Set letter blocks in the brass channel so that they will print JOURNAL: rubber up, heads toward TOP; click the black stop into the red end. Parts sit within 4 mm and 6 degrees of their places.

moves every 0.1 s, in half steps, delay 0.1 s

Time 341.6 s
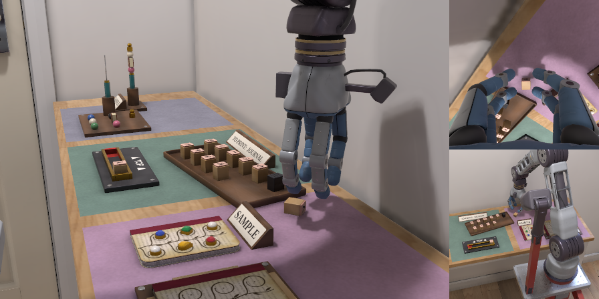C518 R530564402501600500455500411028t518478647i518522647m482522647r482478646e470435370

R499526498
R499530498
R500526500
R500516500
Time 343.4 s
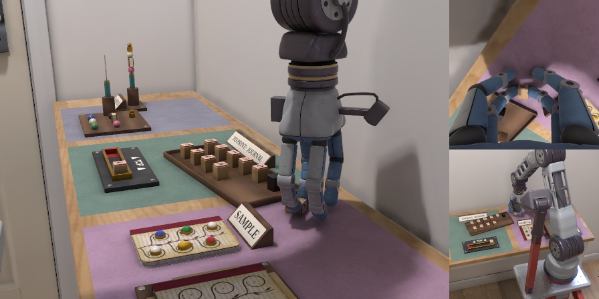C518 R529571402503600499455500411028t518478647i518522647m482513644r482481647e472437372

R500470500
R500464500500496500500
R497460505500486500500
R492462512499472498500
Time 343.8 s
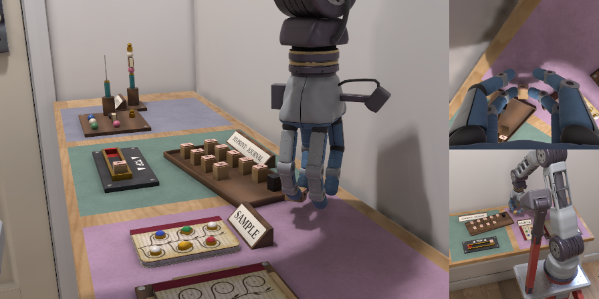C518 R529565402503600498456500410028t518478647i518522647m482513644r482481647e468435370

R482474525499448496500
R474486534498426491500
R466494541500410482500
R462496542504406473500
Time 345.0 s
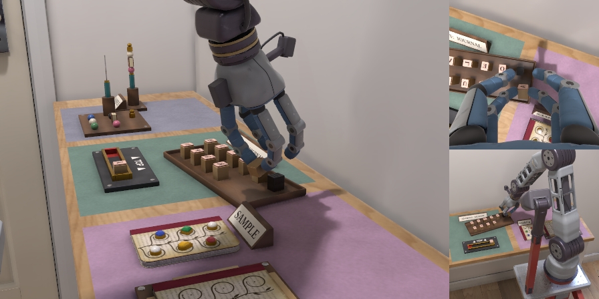C518 R516559417529592527566501424028t518478647i518522647m482513644r482481647e451426365

R491500505506486495500
R494498502508488494500
R497498503505492493500
R498500501503494497500
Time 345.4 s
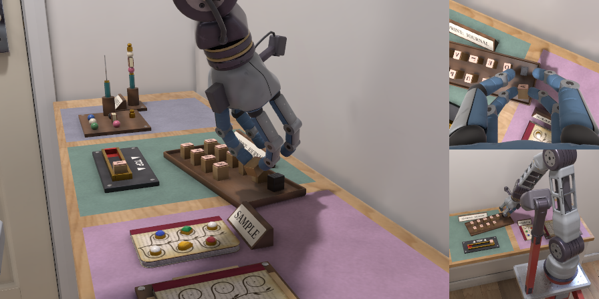C518 R515559418530589533572501430028t518478647i518522647m482513644r482481647e451426364

R498500501502496499500
hold
hold
hold
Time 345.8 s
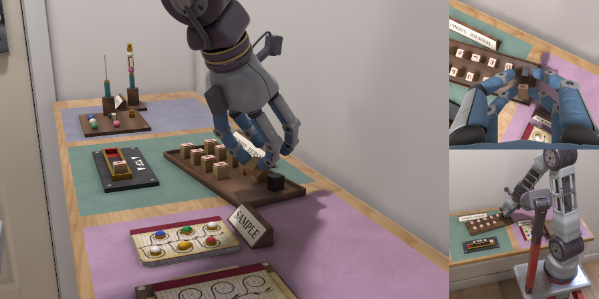C518 R515559418531589534573501432028t518478647i518522647m482513644r482481647e451426364

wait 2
R500500500503496500500
R498500501506492498500
R496500501512488496500
R493500503515484496500
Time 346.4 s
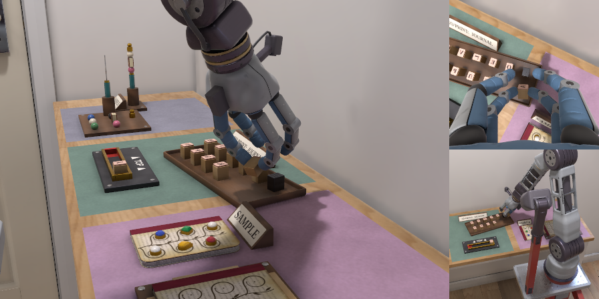C518 R514559418530588538575502434028t518478647i518522647m482513644r482481647e451426363

R493498503518480493500
R488498504526472491500
R484498505534464488500
R482500507541456484500
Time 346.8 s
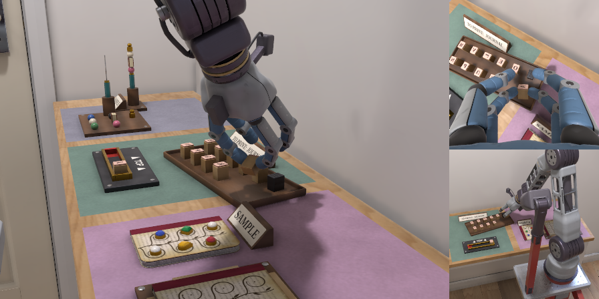C518 R512558419527579555585507448028t518478647i518522647m482513644r482481647e455427361

R479500509546452483500
R481500508547450485500
R481500508544452485500
R484502505540458486500
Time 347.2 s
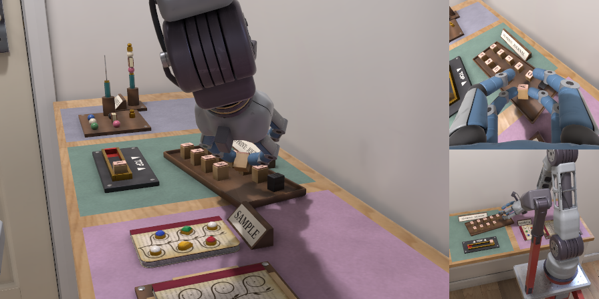C518 R508557422512556582598507480028t518478647i518522647m482513644r482481647e472434360

R487508506535464489500
R491514505526472491500
R493522503519480495500
R496524501510488497500
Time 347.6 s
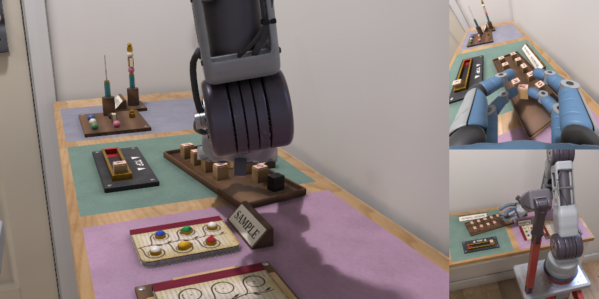C518 R505558423497539592600502502028t518478647i518522647m482513644r482481647e485442360

R498528501504494499500
R500520500
R500514500
R500506500
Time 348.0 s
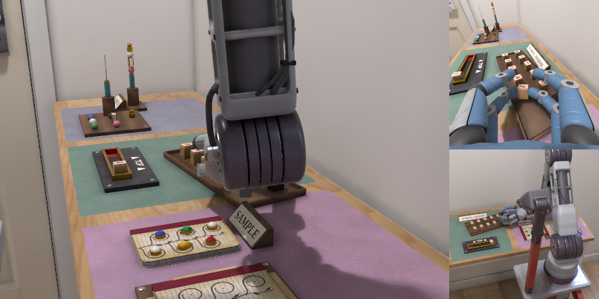C518 R505563423492534594600500508028t518478647i518522647m482513644r482481647e493449361

hold
hold
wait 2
R500502500
R500506500
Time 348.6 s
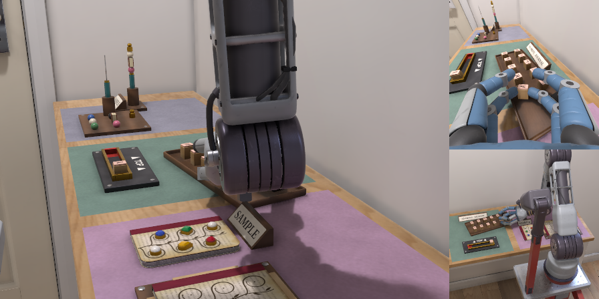C518 R505564423493534594600500508028t518478647i518522647m482513644r482481647e493450361

R500508500
R500506500
R500504500
R500504500
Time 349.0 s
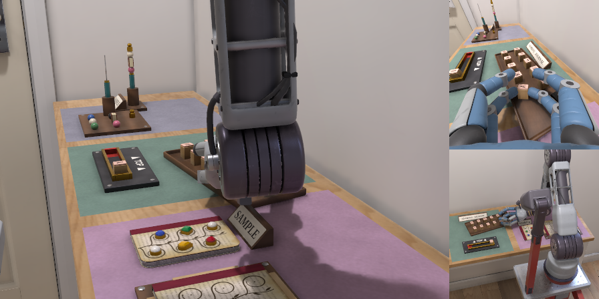C518 R505565423493534594600500508028t518478647i518522647m482513644r482481647e494451361

hold
hold
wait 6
Rm500503499r500496500
hold
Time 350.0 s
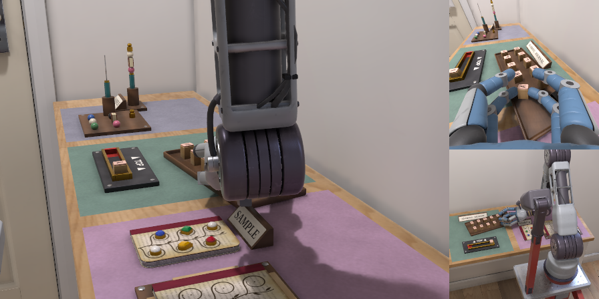C518 R505566423493534594600500508028t518478647i518522647m482514644r482481647e494451361

hold
Rm500504500r500497500
Rm500506502r500499500
Rm500503501r500500499
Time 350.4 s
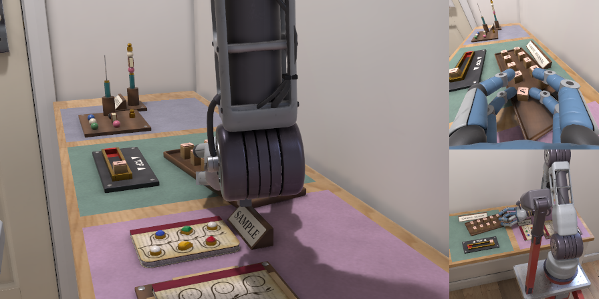C518 R505566423493534594600500508028t518478647i518522647m482517643r482477647e494451361

Rm500501501
Rm500500501
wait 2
R500492500i500499500m500503501
R500482500t500504499i500494499m500497500r500506499
R500472500498500501500t500501500i500499500m500501501r500501500
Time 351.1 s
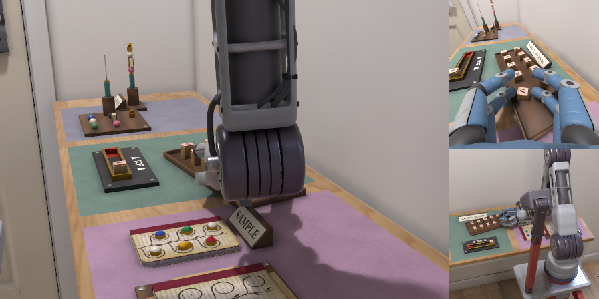C518 R505565423493534594600500508027t518478647i518522647m482521646r482478646e493450361

R501468502493500501500t500503499i500495499m500497500r500504499
R504472505480500498500t500499501i500502501m500501501r500499501
R506480508466500497500t500499500i500502500
R514490511451500496500
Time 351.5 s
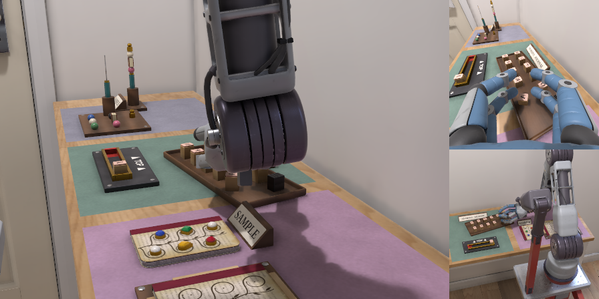C518 R505559423493542590600500508023t518480646i518519647m482520646r482480646e482441361

R521496514442500495500r500499500
R527500514437498495500
R529502513437498495500
R529502513441498494500
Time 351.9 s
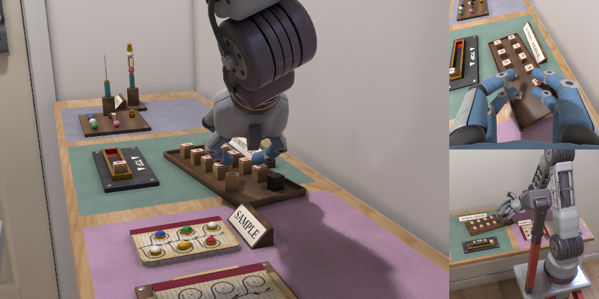C518 R509560426493574567600501509026t518479646i518521646m482520647r482479647e467432364

R526502513445498493500
R522504511448486490500
R519506510450470489500
R516508507450456489500
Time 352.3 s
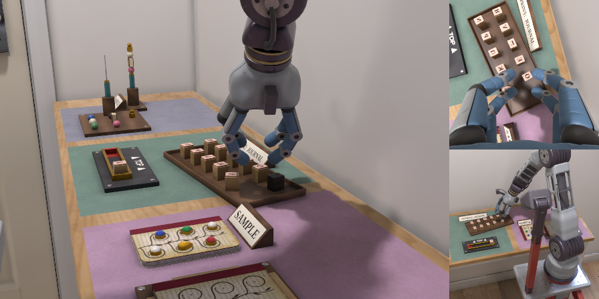C518 R514560427495593535599499515026t518479646i518521646m482520647r482479647e464433372

R514510504452446485500
R511512501458442483500
R507512499471456487500
R504508499487478493500
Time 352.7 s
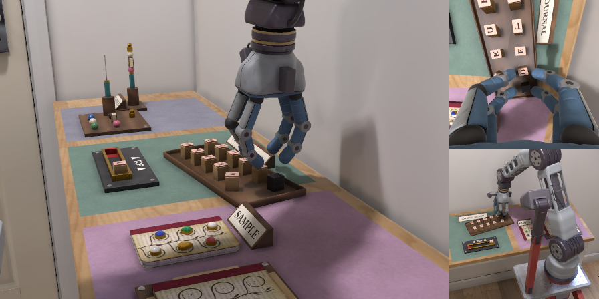C518 R517563428498600504587500549026t518479646i518521646m482520647r482479647e464437381

R500504497
R500502500499498498500
hold
hold
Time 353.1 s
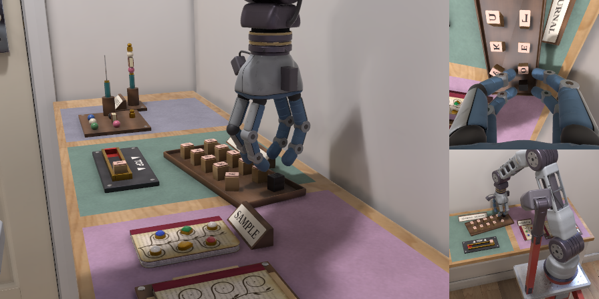C518 R517563427500600500584500554026t518479646i518521646m482520647r482479647e464437381

hold
R499508498
R497516497
R499524498
